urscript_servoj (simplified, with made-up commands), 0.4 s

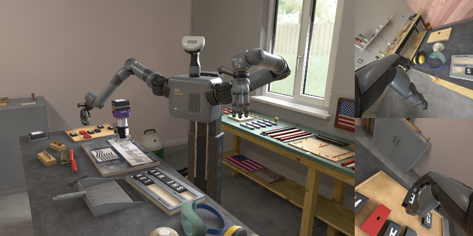R joints 63 124 -122 93 65 -43 115, 174 -821 68, -1 -2 -100, -36 -93 3, 42, tips 17 17 123, 26 76 125, 6 76 124, -13 41 60. L joints 69 133 -52 115 -77 70 -145, 427 412 375, 0 1 -100, -90 -43 -1, 96, tips 17 13 122, 29 -106 123, 6 -107 125, -18 -107 121. Torso joints 720. Base. Camera 1567 860 674, -81 -52 -27, -54 84 1
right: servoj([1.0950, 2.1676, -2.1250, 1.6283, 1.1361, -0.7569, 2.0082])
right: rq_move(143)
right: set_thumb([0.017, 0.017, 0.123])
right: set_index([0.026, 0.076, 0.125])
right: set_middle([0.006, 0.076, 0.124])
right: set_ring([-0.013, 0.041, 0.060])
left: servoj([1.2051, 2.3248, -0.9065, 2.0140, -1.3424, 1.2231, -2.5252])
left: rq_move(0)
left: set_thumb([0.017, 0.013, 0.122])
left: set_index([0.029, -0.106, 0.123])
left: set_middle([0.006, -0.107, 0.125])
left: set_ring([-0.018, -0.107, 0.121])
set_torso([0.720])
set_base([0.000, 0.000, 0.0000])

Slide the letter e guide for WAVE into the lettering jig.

right: servoj([1.0767, 2.3045, -1.9353, 1.7609, 1.1037, -0.5904, 1.5215])
right: rq_move(181)
right: set_thumb([0.018, 0.030, 0.121])
right: set_index([0.025, 0.068, 0.124])
right: set_middle([0.006, 0.068, 0.123])
right: set_ring([-0.013, 0.041, 0.058])
left: servoj([1.2046, 2.3226, -0.9043, 2.0132, -1.3432, 1.2250, -2.5237])
